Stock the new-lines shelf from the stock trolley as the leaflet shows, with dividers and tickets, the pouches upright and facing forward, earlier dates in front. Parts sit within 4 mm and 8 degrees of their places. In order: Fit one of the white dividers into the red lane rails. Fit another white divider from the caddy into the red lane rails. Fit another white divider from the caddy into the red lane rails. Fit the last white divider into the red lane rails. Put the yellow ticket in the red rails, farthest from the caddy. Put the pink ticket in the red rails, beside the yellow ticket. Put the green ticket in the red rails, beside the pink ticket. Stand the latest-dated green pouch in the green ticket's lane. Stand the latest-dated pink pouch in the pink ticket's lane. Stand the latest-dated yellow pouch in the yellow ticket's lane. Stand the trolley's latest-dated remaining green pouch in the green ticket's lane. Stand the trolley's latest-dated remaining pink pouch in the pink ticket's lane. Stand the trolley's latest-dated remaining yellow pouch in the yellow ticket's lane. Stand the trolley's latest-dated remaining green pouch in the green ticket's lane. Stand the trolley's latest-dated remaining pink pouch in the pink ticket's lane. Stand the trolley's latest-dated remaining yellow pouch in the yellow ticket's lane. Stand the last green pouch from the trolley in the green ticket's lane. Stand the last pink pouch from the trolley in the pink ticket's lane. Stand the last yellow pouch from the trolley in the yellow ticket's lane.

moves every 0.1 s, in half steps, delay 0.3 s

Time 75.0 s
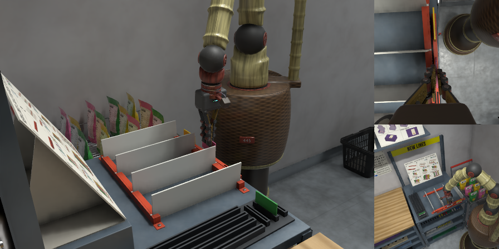C523 R513630517496600507585500552003e541475567

R500506503
R500508503
R501506501
R501504501
R501502501
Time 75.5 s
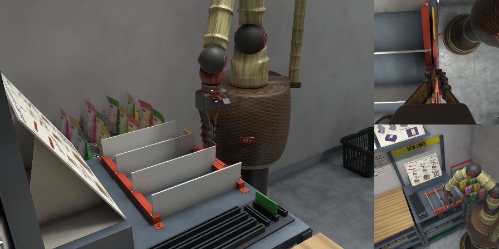C523 R514631517496600507585500552003e541475567

R501504499
R501506499
R501510499497500497500
R501516501494500497500
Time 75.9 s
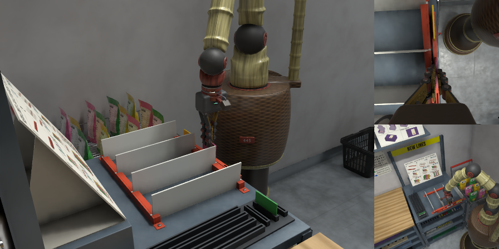C523 R514632517496600507585500552003e541476566

R500522506492500494500
R500520508492498494500
R500508508493500496500
R501500507496500498500
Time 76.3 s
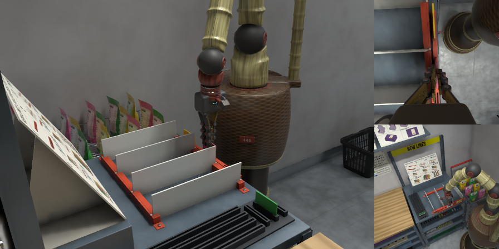C523 R513634517498600504585500552003e539477566

hold
R503498503
hold
R503498503501500499511
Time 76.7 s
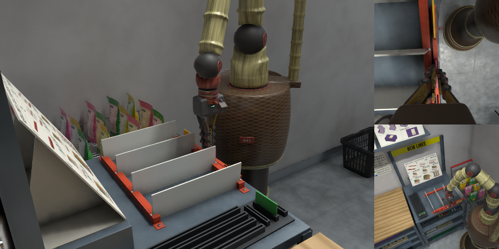C523 R513636517500600500585500553003e538477567

hold
hold
hold
hold
hold
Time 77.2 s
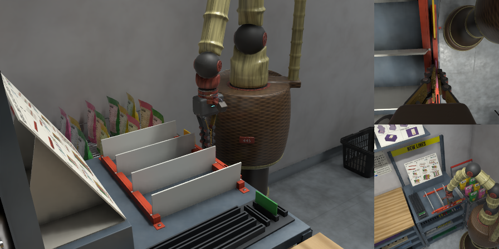C523 R513636517500600500585500553004e538477566

R500482500
R500458500
R503428497
R507406490
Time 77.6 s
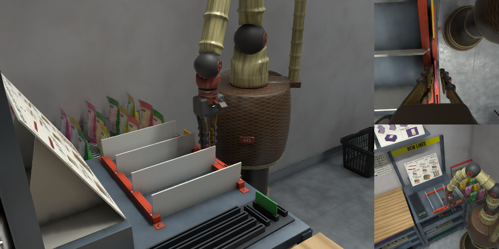C523 R513636518501600501585499553017e538477567

R518414464
R531448427
R541482401
R545498390501498499500
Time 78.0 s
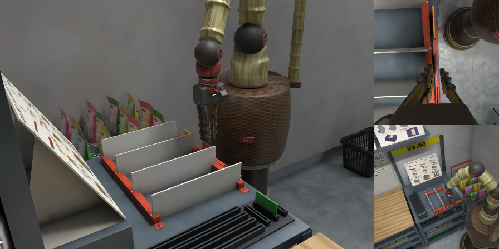C523 R515619515500600500585500553017e544469575

R546498391
R547496395497498500500
R547494395497498500500
R546494394
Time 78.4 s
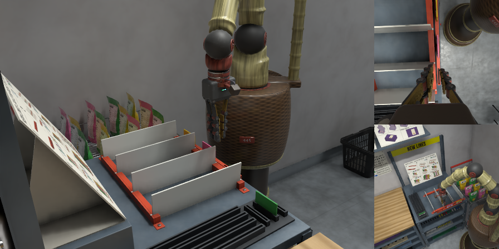C523 R522618496500600501584499554017e546473563

R546498394
R546498391497498500500
R546498394
R546496394
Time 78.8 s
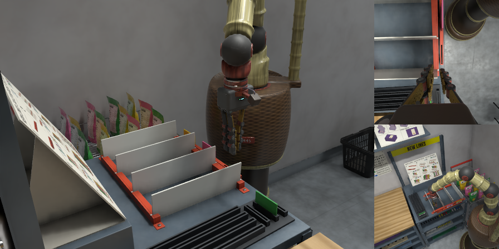C523 R533617471500600501584500554017e549480550

R541504401
R538518409
R528536433
R514548465499498499500
